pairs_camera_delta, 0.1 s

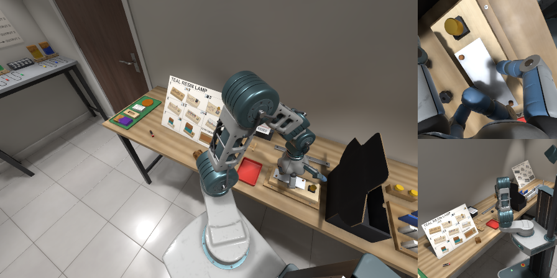R 355 171 713, 22 70 68, -94 -3 34, 82, tips 0 -124 138, 33 0 157, 0 -23 98, -33 0 157. Base. Camera 699, 0 -67 -74

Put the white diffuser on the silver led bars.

position x=+0 y=+0 z=+0 grip=-1 thumb thumb_x=+0 thumb_y=+0 thumb_z=+0 index index_x=-14 index_y=+0 index_z=-5 middle middle_x=+0 middle_y=+0 middle_z=+1 ring ring_x=+14 ring_y=+0 ring_z=-5 | base forward=+0 left=+0 turn_left=+0.0
